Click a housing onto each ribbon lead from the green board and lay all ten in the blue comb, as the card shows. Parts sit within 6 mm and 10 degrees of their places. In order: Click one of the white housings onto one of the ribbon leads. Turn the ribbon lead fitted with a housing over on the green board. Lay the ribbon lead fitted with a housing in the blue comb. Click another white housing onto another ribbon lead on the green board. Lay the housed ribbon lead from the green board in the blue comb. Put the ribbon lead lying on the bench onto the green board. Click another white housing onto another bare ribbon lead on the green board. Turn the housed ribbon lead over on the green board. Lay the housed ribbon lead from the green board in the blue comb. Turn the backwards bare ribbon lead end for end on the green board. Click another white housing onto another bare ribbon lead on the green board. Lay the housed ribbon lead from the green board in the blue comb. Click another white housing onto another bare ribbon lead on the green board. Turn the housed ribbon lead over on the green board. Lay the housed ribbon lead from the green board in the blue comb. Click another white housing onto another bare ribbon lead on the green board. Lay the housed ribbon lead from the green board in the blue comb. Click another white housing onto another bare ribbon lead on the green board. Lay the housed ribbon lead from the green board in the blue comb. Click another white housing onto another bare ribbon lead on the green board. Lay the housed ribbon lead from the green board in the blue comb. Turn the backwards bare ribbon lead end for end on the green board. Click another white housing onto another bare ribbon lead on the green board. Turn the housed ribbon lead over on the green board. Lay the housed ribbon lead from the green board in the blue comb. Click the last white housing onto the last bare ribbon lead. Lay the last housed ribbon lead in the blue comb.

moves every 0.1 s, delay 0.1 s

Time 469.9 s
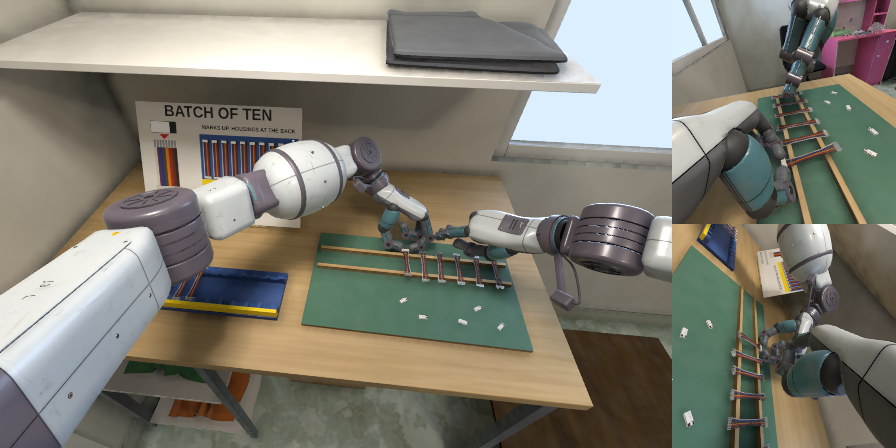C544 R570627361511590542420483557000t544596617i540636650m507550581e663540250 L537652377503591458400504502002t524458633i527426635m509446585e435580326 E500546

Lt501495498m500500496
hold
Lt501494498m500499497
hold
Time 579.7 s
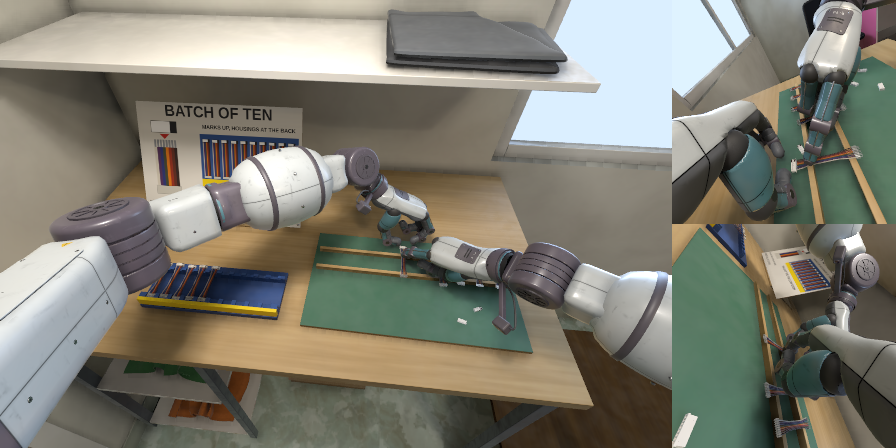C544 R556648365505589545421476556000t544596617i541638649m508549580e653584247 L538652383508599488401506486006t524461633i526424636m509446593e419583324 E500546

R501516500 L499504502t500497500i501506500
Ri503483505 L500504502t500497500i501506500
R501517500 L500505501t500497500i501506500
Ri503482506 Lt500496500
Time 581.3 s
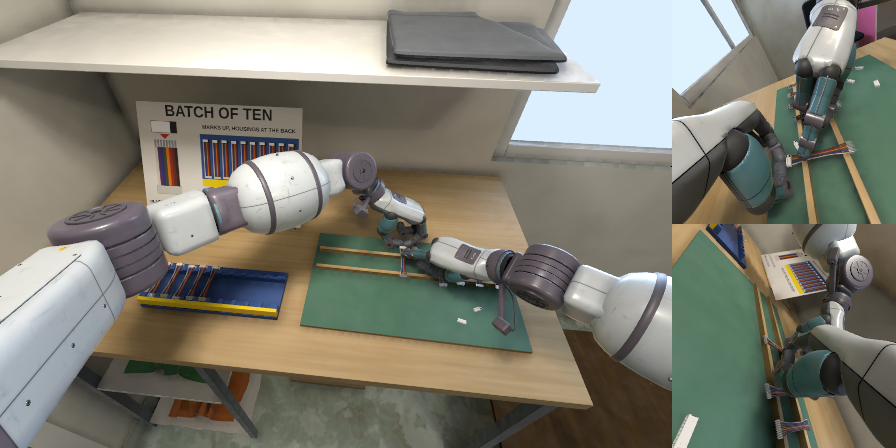C544 R556649365503589546421474555000t544596617i540636650m508549580e653584247 L537653382508599487401506486000t523451633i528435635m509446586e418584323 E500546

L501503497t502494498i501506497m500500498
Lt502494497i501507496m500500496
hold
Lm500500496
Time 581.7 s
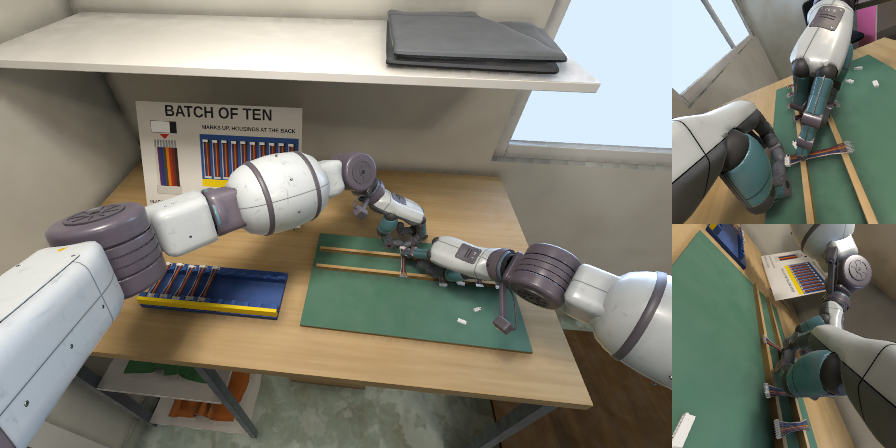C544 R556649365503589546420474554000t544596617i541636650m508549580e653584247 L536654382508599487401506486000t522450632i528435635m509445583e417584323 E500546

Lm500499497
R503518502 L501503497
R503518503 L502504496m500499498
hold
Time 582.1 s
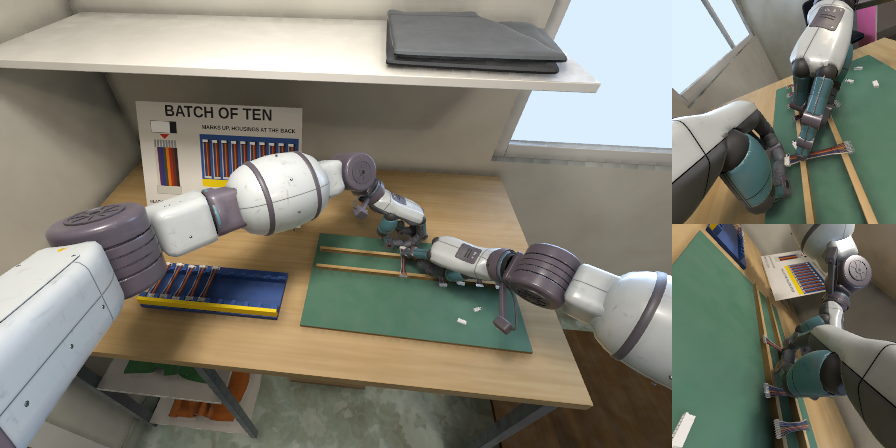C544 R556648365502589546420474554000t544596617i541636650m508549580e653584247 L536654382508599487401506486000t522450632i528435635m509445580e417584323 E500546

hold
Ri501483504
L501503497
Li501506497
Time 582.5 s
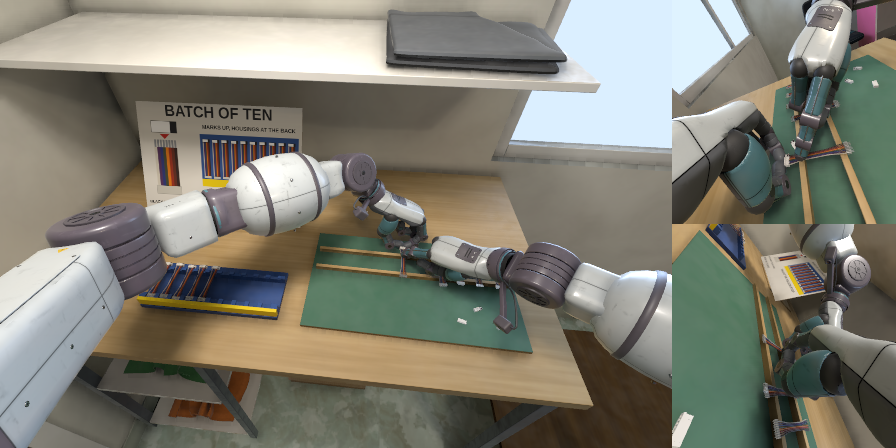C544 R556649365502589546420474554000t544596617i541636649m508549580e654584247 L537654381508599487401506486000t522450632i528435635m509444578e417584323 E500546

R502518500i501483505 L501502500t503499499i501502498m500501503
R502517498i501482505 L502501504t502507501i499493500m500501507
R502517498i501482505 L503498506500500500500t501512501i498487500m500503510
Ri502482506 L504496507499501500500t501512502i498487501m500501510
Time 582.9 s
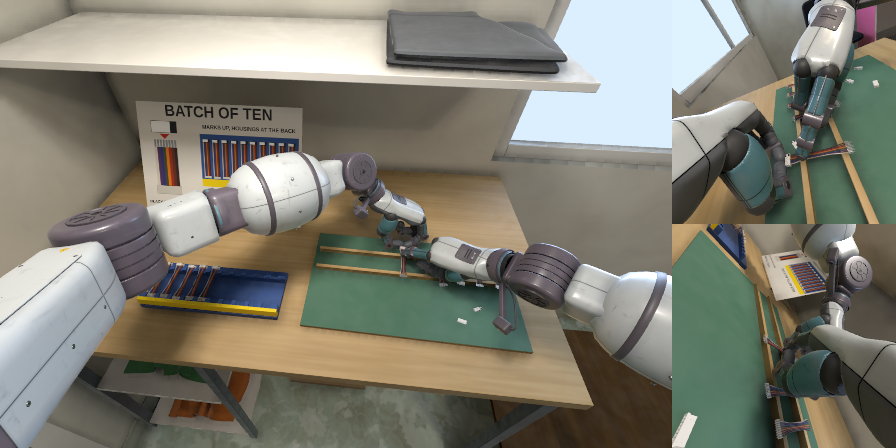C544 R556649365503589546420474555000t544596617i539637649m508549580e653584247 L537653382508599487401506486000t524455632i527429635m509446585e419584323 E500546

R503517499 L502498506493508501500t501510502m499499508
L501502503485518502500t501504500
L501503499483521501500t500501500m500499502
R503517501i504481505 L502502495489513500500t500499500
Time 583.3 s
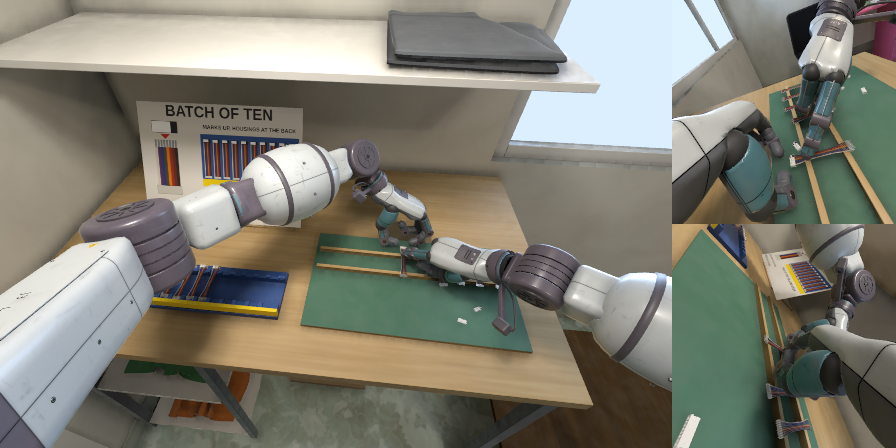C544 R556649364504589546420475555000t544596617i539637649m508549580e653584247 L537652382504595471400505504011t524464633i526421635m508445593e433584325 E500546

L500502493t500499500e506497501
Ri504480505 L498502493
L498501496
Ri504480505
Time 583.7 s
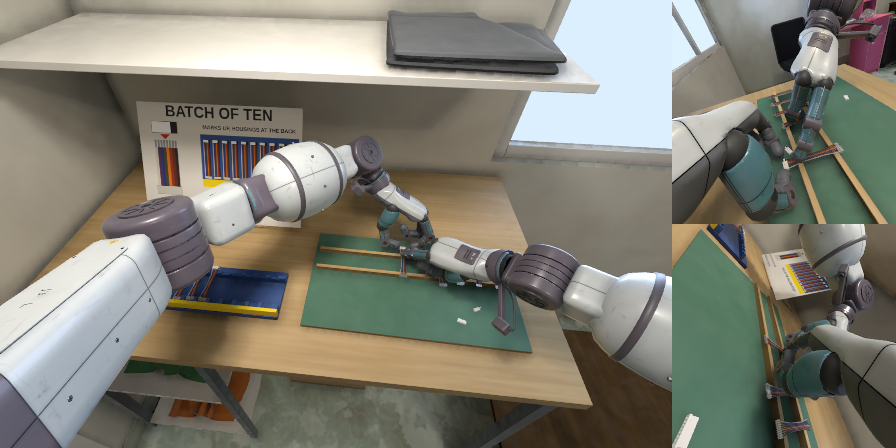C544 R556649365504589546420475555000t544596617i539636649m508549580e654584247 L537653379502595467400505508010t524463633i526421635m509445593e434583326 E500546

L501502501
Ri505480505
hold
Lt500498500i501503500
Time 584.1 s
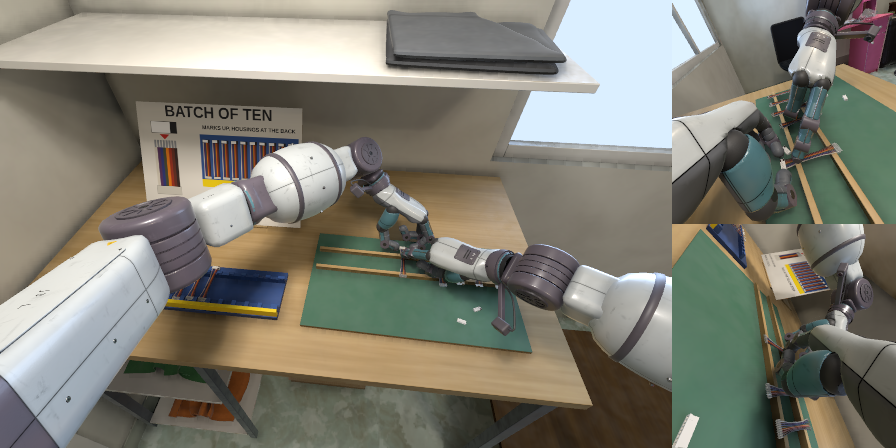C544 R556649365504589546421475555000t544596617i540637649m508549580e653584247 L537653379502594467400505508010t524463633i526421635m509445593e433583325 E500546

Ri504479506 L501502502499501500500t500496500i501505500
Lt500496500i501505500
Ri505479506 Lt500501500i500505500
L501502501i500505500
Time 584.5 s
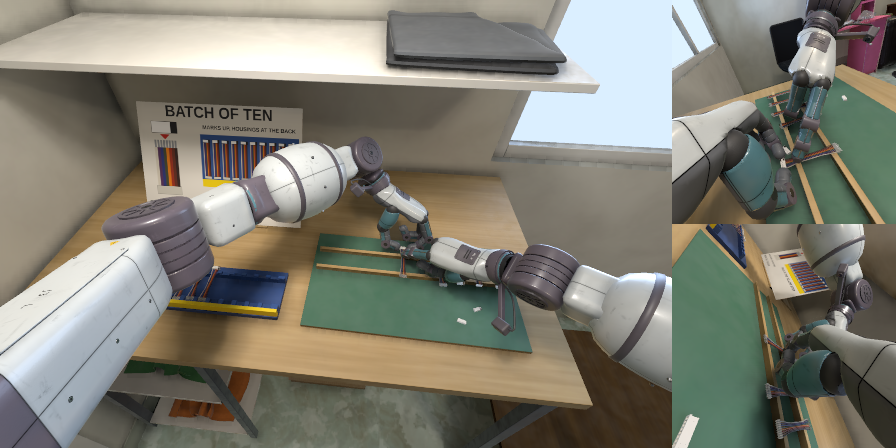C544 R556649365504589546421474555000t544596617i540637649m508549580e653584247 L537653379502594467401505509005t524461634i527426636m509445593e434583325 E500546

Lt500499499i500501499
Lt500496498i500502498m500500497
Ri504478506 Lt501493497i501503497m500501496
L500502502i501504498
